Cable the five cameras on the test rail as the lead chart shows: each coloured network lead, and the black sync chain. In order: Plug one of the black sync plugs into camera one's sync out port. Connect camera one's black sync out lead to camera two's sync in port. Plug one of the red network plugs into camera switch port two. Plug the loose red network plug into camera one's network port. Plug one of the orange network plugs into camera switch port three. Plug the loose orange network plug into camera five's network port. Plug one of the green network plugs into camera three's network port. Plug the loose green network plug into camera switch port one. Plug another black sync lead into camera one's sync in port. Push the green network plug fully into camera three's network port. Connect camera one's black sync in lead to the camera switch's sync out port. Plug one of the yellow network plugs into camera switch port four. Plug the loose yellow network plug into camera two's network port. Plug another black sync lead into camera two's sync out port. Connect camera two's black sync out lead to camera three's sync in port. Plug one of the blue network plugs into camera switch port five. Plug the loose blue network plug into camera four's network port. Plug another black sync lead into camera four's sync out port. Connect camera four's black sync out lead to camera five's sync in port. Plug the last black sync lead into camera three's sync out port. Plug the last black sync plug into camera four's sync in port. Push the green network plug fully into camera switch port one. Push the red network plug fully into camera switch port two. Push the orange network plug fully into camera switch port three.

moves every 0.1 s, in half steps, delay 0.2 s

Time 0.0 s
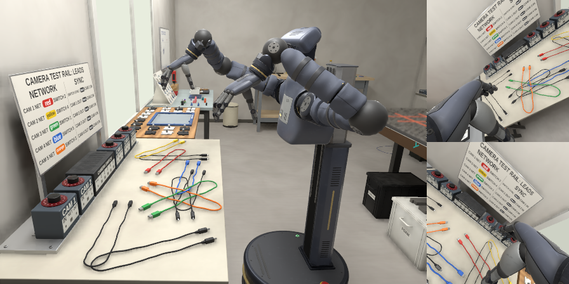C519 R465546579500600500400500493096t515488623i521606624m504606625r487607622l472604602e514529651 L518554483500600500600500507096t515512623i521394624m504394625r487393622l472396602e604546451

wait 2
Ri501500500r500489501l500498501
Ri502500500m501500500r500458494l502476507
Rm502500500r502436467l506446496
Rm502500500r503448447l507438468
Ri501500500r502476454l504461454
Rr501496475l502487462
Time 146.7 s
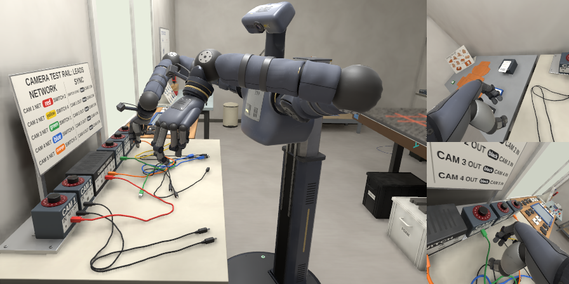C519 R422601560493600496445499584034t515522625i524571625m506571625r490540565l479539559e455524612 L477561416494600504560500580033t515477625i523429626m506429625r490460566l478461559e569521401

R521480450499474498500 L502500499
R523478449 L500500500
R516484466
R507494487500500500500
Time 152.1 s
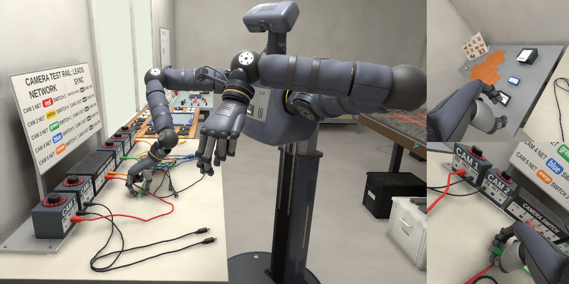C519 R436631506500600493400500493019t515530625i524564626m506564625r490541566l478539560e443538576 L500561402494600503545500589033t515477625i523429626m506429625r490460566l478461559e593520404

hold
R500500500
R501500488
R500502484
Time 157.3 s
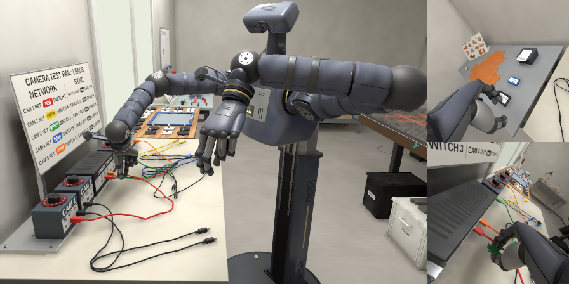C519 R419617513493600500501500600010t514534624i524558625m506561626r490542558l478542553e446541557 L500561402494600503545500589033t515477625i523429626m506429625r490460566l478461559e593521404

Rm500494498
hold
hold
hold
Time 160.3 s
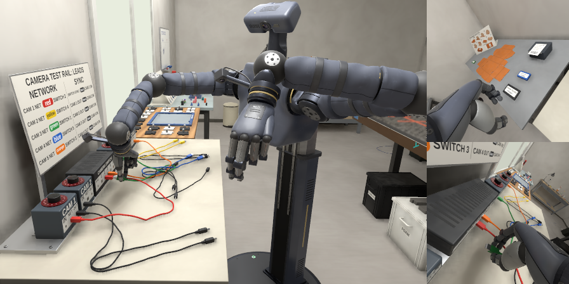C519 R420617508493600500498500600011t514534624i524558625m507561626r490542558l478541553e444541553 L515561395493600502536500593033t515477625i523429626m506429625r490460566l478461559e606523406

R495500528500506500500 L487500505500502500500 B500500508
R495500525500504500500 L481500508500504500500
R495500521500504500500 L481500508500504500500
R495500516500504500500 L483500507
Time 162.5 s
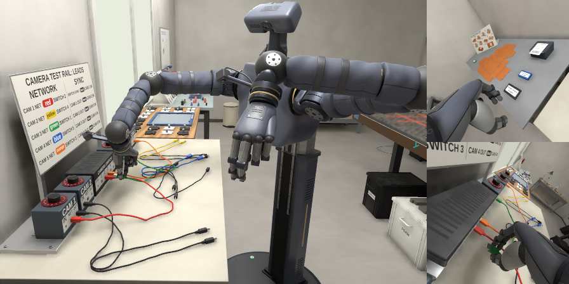C519 R418617513493600500501500600011t515534625i524558626m506560626r490542559l479541554e441540557 L515561396493600502535500594033t515477625i523429626m506429625r490460566l478461559e607521407

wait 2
Rt501508498
Rt501507498i499497499
Rt500506498m500497499r500500501l501500501
Rt500505498i500498499r500500502
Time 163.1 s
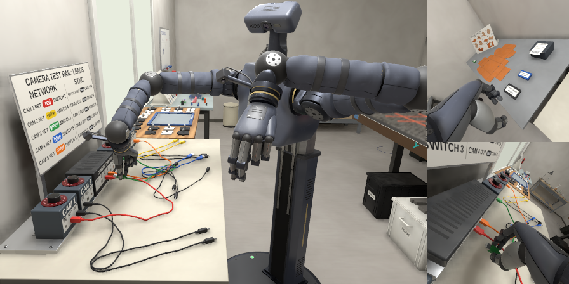C519 R418617513493600500501500600011t515534625i524559626m506561626r490542558l478541553e441540557 L515561396493600502535500594033t515477625i523429626m506429625r490460566l478461559e607521407

Rm500498499l501500502
Rt501506499m500497499
Rt501510498i499496499m500495498
Rt501513496i499494498m500493497r500500498l500500498
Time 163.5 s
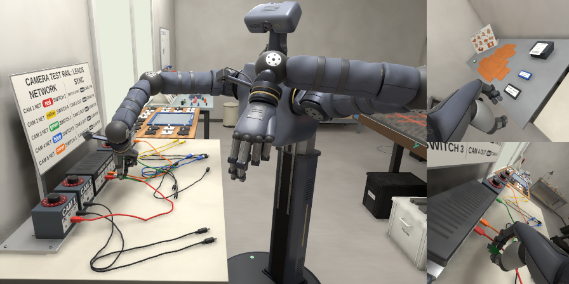C519 R418617513493600500501500600011t514533624i524559625m506561626r490542560l479540554e441540557 L515561396493600502535500594033t515477625i523429626m506429625r490460566l478461559e607521407

Rt501512496m500494497
Rt501510497i499495499m500495498r500501497
Rt501508498i499496499l500501498
Rl500501499
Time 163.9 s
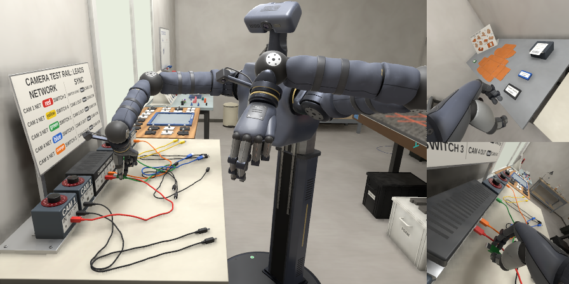C519 R418617513493600500501500600010t514534624i524558625m507561626r490542559l479540553e441540557 L515561396493600502535500594033t515477625i523429626m506429625r490460566l478461559e607521407

Rt501508498
Rt501507498i499497499m499496499r500500501l501500501
R498500501m499497499r500499501
R486510503501504490500t501506498i499498499r500499502l501499502
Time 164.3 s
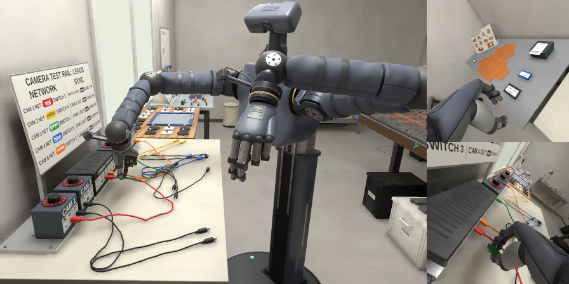C519 R418617513493600500501500600011t514534625i524558626m507561626r490543557l478541552e441540557 L515561396493600502535500594033t515477625i523429626m506429625r490460566l478461559e607521407

R472522506505510479500r500499502
R464524506504510482500l500499502
R462518502t501508498i500496499m500496498
R469510501t501511497i500495499m500495498r500500499l500500499
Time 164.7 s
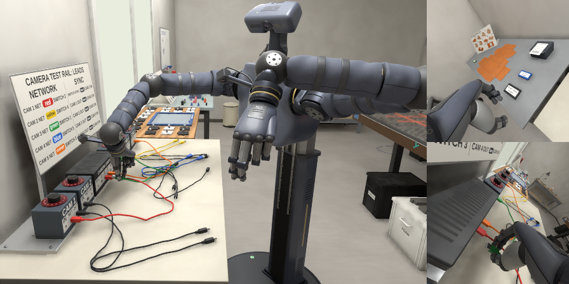C519 R416619514500600502504498600011t514534624i523559625m506561626r490542559l479540554e441543555 L515561396493600502535500594033t515477625i523429626m506429625r490460566l478461559e607521407

R476504502t502512497m500494498r500501498
R482502501r500501497l501501498
R484500500t502510497l500501498
R487500500t502508498i499496499m500495498
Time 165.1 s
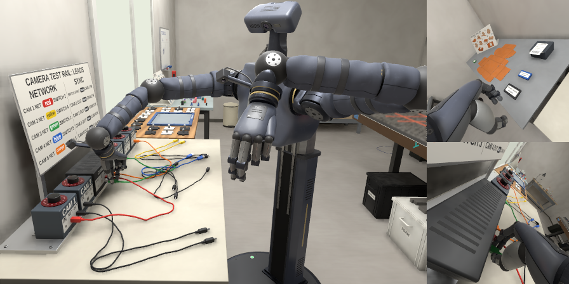C519 R409622514504600502506497600010t514534624i524558626m506561626r490542559l478540554e443546551 L515561396493600502535500594033t515477625i523429626m506429625r490460566l478461559e607521407

R487500500t501506498i499497499m500496498
R489498501t502505499r500500501l501500501
R494498501t503504499i499498499m500497499r500499502l501499502
Rr500499503l501499503
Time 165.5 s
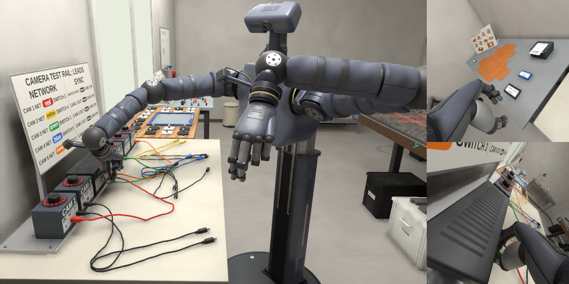C519 R406622514504600502506497600011t513534624i524559626m507561626r490542557l478541552e443547550 L515561396493600502535500594033t515477625i523429626m506429625r490460566l478461559e607521407

Rt503505499r500499503l500499503
R496500500t503508498i500497499m500496498
R491500500t504519494i499492497m499491496
R486500499t506531487i498485494m499485493r500500499l500500499
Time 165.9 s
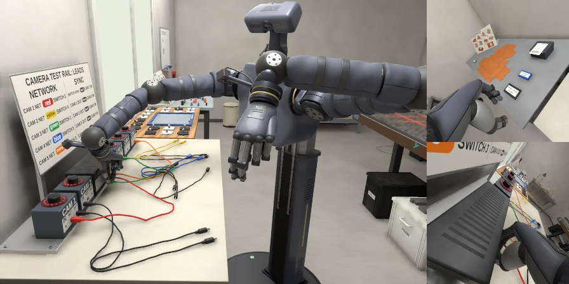C519 R406622514504600502506497600011t513533625i523559626m507561626r490541560l479540555e443547549 L515561396493600502535500594033t515477625i523429626m506429625r490460566l478461559e607521407

R481500499t508539480i496481492m499481490r500501498l501501498
R477500499m499481490r500500497
R475504500t510538480i497480491r500501497l501501498
R475504500l500500498
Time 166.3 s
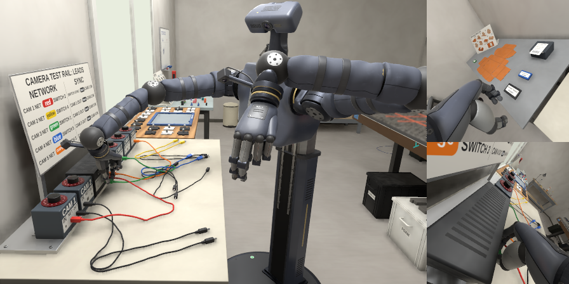C519 R405622513504600502506497600008t511536624i523558625m507559625r490541560l478540555e444548548 L516561396493600502535500594033t515477625i523429626m506429625r490460566l478461559e607521407

R478502501t515537480m502481490r499501498l500500498
R475502500t511537481i495482492r499501498l500501498
R472502499
hold
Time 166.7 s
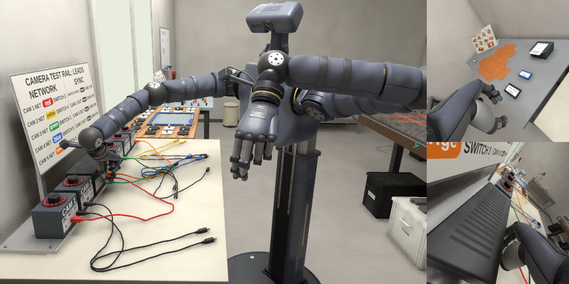C519 R404622513503600502507498600007t509536624i526556625m501559625r490542557l479541552e445549546 L516560396493600502535500594033t515477625i523429626m506429625r490460566l478461559e607521407

R474500498
hold
hold
hold
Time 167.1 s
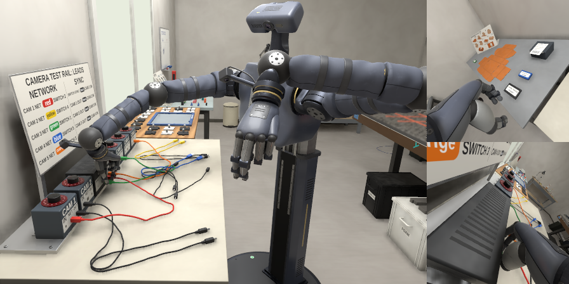C519 R404622513501600502509498600007t508536624i525557625m500559625r490543556l478542551e445549546 L516560396493600502535500594033t515477625i523429626m506429625r490460566l478461559e607521407

R475502495500498496500
R474502494500502496500
R474500498
R475498500500496496500
R475498504
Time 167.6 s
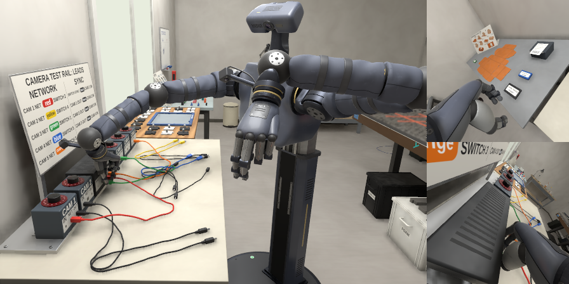C519 R403622513501600502512498599007t508536624i525557625m500559625r490543556l478542551e446550544 L516560396493600502535500594033t515477625i523429626m506429625r490460566l478461559e607521407

R474500507
R475504504
R475504500
hold
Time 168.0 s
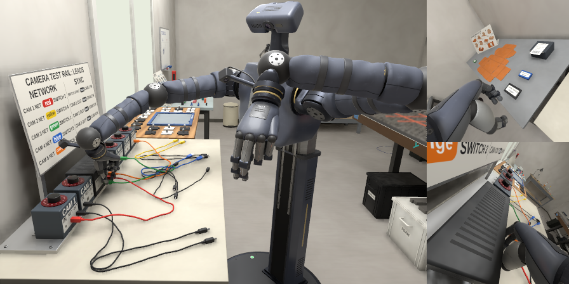C519 R403622513502600502512498599007t508536624i525556625m500559625r490543556l478542551e445550545 L516560396493600502535500594033t515477625i523429626m506429625r490460566l478461559e608521407

R474502498
R474500498
hold
hold
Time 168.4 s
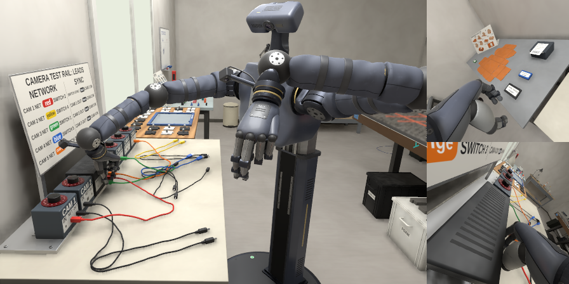C519 R403622513502600502512498599007t508536624i525557625m500559625r490543556l478542551e446550544 L516560396493600502535500594033t515477625i523429626m506429625r490460566l478461559e607521407

R478500501t511536482i495483492
R488498504t505518494i497492497m504490496
R499496507t500499500i501500500m500500501
R501490506t500498500i501502500m499501500
R501484506t500498500i501503500m499503500
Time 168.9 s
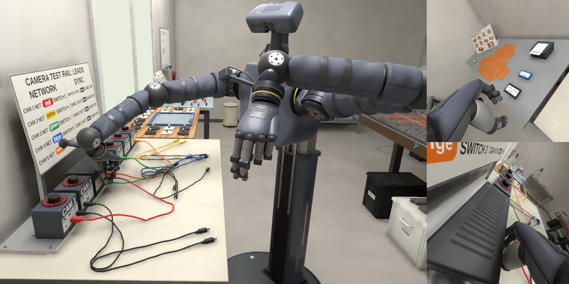C519 R403622513501600502512498599008t508536624i525557625m500559625r490543556l478542551e445549546 L516561396493600502535500594033t515477625i523429626m506429625r490460566l478461559e607521407

R502472504501498497500t501498500i500505500m499503499
R505464502t503491500i501510500m500509499r500499502l500499502
R521452500t506487500i500515500m502514499r500499504l500499503
R537442501499498498500t506490500i499511500m504511500r500497505l501497504e489446531 Le500500500
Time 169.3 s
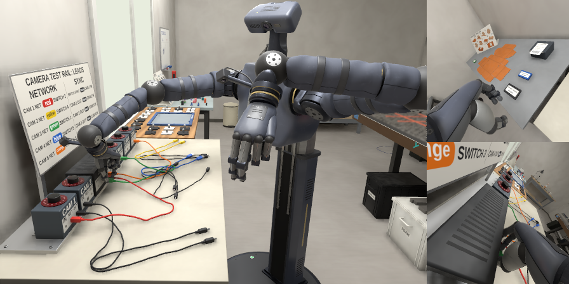C519 R404619514502600502510497599014t507532624i525559625m499563626r490543556l478542551e444547548 L515561395493600502535500594033t515477625i523429626m506429625r490460566l478461559e607521407

R549434510500484500500t504496500i498505500m505503500r500499506l501498505e490426544
R551434523501468502500i498499500m504497500r500500504l500500503
R538440529501456502500t501501500m503496500r500501504l500500503
R524446532498448501500t501501500r500500502
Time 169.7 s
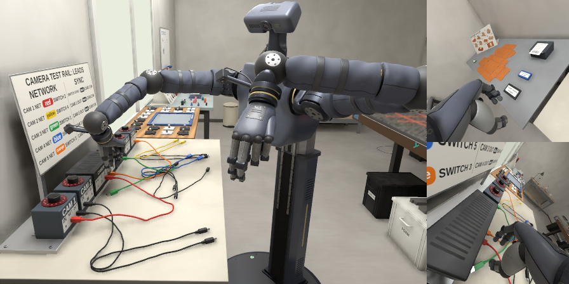C519 R411608514502600502505498600038t513521624i525573625m503575625r490540561l479539555e441535555 L515561395494600502535500594033t515477625i523429626m506429625r490460566l478461559e607521407

R515452533498442501500r500500502l500500502
R513454532499440503500r500499501
R512456530499440503500r500499501l501500501
R509456529498442501500
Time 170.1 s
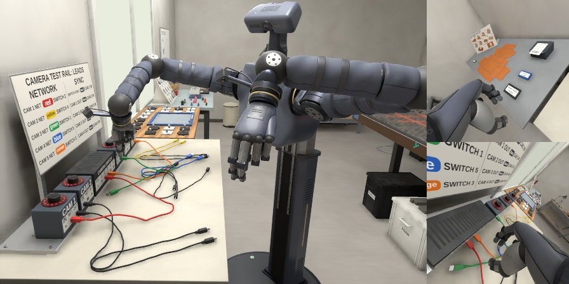C519 R417596521500600502468498595034t514522624i523571625m506571625r490541565l478539558e441523570 L515561396493600502535500594033t515477625i523429626m506429625r490460566l478461559e607521407

R504456529496442502500
R500456530496440502500
R501456531496440502500
R499454532496442502500
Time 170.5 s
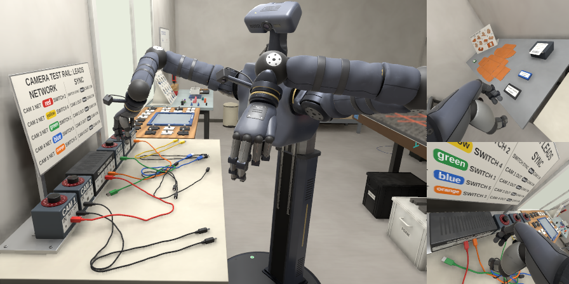C519 R418586527497600499430499572034t515522624i523571625m506571625r490540566l479539559e443517586 L515561395493600502535500594033t515477625i523429626m506429625r490460566l478461559e607521407

R495452532496442500500
R493452533497442499500
R489450535497446499500
R488448536497454499500
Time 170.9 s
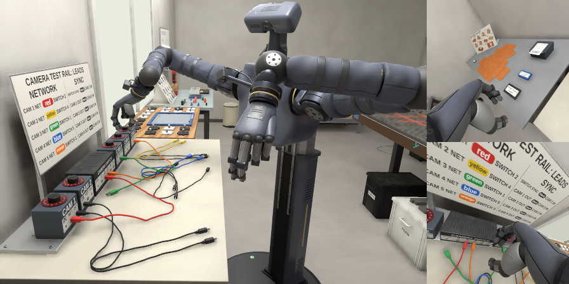C519 R418576534498600495406499535034t515522624i523571625m506571625r490540566l479539559e448516608 L515561396493600502535500594033t515477625i523429626m506429625r490460566l478461559e607521407

R489444538498470501500
R490444537500488500500
R494464522
R497488506500500500500
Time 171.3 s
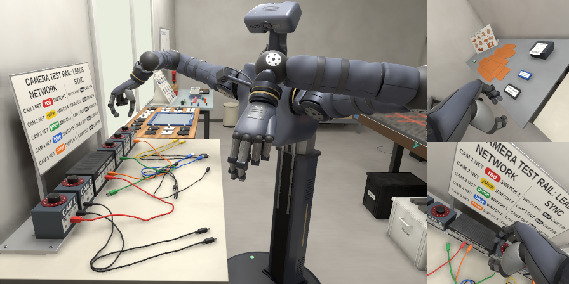C519 R416565542499600493400500502034t515522624i523571625m506571625r490540566l479539559e456522624 L515561396493600502535500594033t515477625i523429626m506429625r490460566l478461559e607521407

R498500501
hold
hold
B500500494
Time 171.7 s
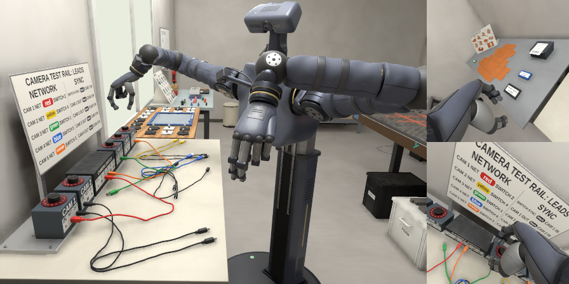C519 R415560545500600493400500501034t515522624i523571625m506571625r490540566l479539559e458523627 L515561395493600502535500594033t515477625i523429626m506429625r490460566l478461559e607521407

B500500483
B500500470
L496500502 B500500458
R498500505 L496498505 B500500448
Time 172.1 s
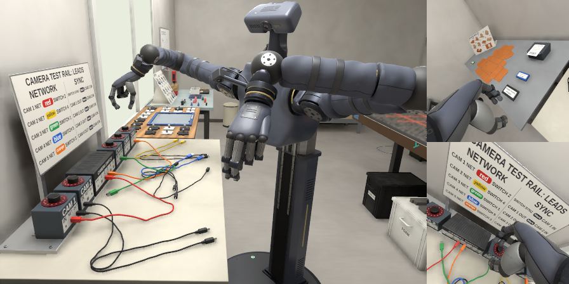C519 R415560549499600493400500504034t515522624i523571625m506571625r490540566l479539559e459523629 L511561397493600503538500592033t515477625i523429626m506429625r490460566l478461559e605521407

R500500504 B500500439
B500500432
R501500502 L500500500 B500500426
B500500423
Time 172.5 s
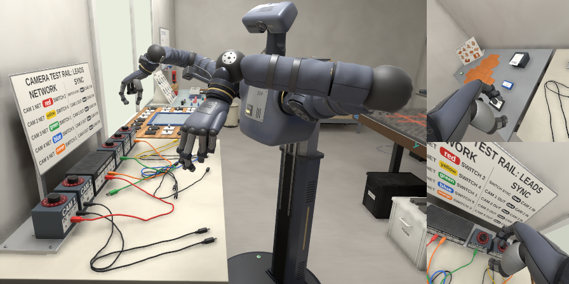C519 R419560574498600493402500521034t515522624i523571625m506571625r490540566l479539559e474523644 L487561409494600504553500585033t515477625i523429626m506429625r490460566l478461559e584521402

R501500502 B500500422
B500500424
B500500427
B500500432
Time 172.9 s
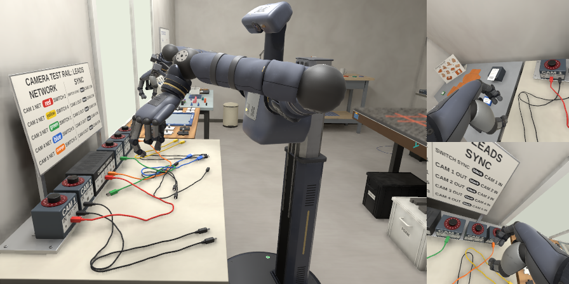C519 R430560608497600494409500542034t515522624i523571625m506571625r490540566l479539559e500523663 L459561430495600505571500571033t515477625i523429626m506429625r490460566l478461559e552521402

B500500438
B500500447
R499500498 B500500457
B500500469
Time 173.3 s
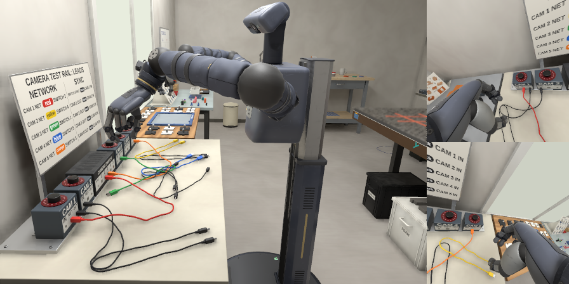C519 R446560633496600494420500559034t515522624i523571625m506571625r490540566l479539559e526523674 L440561454496600506583500555033t515477625i523429626m506429625r490460566l478461559e524521408

R498498496 L501500497 B500500481
L503500496
R498500496
L501500497
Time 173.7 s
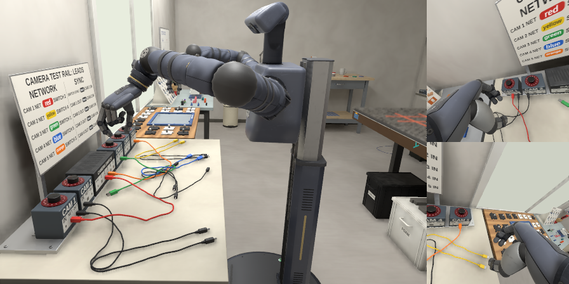C519 R454560643495600495425500566034t515522624i523571625m506571625r490540566l479539559e540523677 L433561465497600506588500548033t515477625i523429626m506429625r490460566l478461559e511521413

hold
hold
L498502505t500498500i500502500m500501500
L492518523500496500500t500496499i500503499m500502499
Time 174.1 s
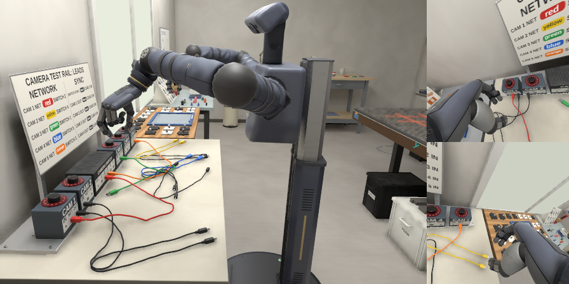C519 R454560642495600495425500566034t515522624i523571625m506571625r490540566l479539559e540523677 L433561464497600506588500548033t515477625i523429626m506429625r490460566l478461559e511521413

L484536545500490500500t501485497i499508498m500507498r500500498l501500499
L478550564500478500500t500498500i500502500m500501500r500501500l501500500
L476558574500466500500t501489498i500506499m500505499r500500499l500500499
L479560575500458500500t499504501i501499501m500501501r500500501l500500501
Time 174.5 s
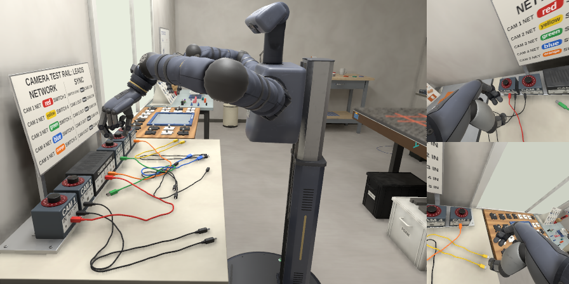C519 R454560642495600495425500566034t515522624i523571625m506571625r490540566l479539559e540523677 L431566470496600506585500553020t516469623i523435625m506433624r490460565l479461559e507519416

L480558572500454500500t500495499i500503499m500504499r500499500l500500499e407482593
L482556571500450500500t499506502i500498501m500499501r500500501l500500501e412490602
L482554569500448500500e418504605
L481554570500450500500e428518602
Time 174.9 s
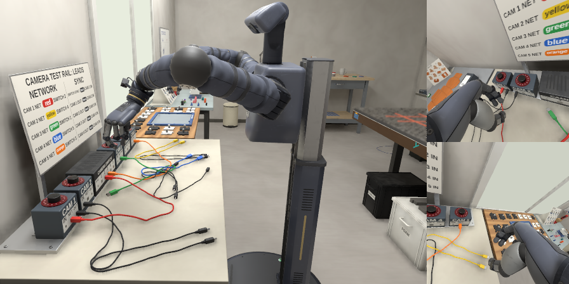C519 R454560642495600495425500566034t515522624i523571625m506571625r490540566l479539559e540523677 L426579486495600504564500577016t516467623i523436625m506436624r490460565l479461559e487514432

L478554569500450500500t500502500e436528605
L473556569500452500500
L468554567501454502500
L468558558501460502500
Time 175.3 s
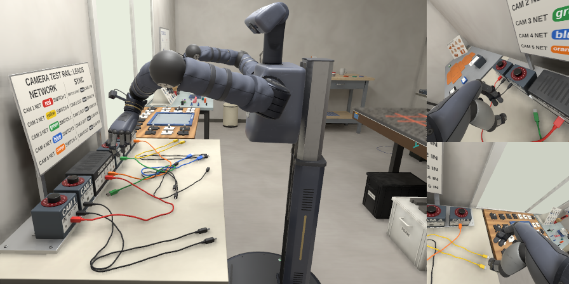C519 R454560642495600495425500566034t515522624i523571625m506571625r490540566l479539559e540523677 L422591501494600502531500595023t515472625i523435626m506434625r490460566l478461560e471517455

L472562545500466500500
L484562525500480500500
L495558507501490502500
L499544498
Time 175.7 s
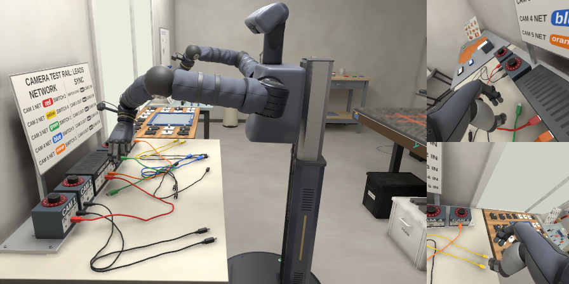C519 R454560643495600495425500566034t515522624i523571625m506571625r490540566l479539559e540523677 L415603513494600500503501600023t515472624i523435626m506434625r490460566l478461560e463528476

L501528497
L502514499
hold
L500500500
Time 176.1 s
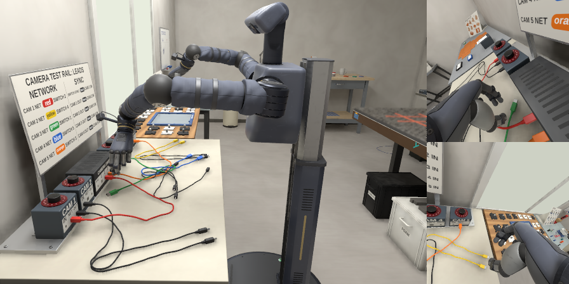C519 R454560642495600495425500566034t515522624i523571625m506571625r490540566l479539559e540523677 L415612513493600500500500600023t515472624i523435626m506434625r490460566l478461560e462534479

hold
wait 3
L499498503
hold
hold
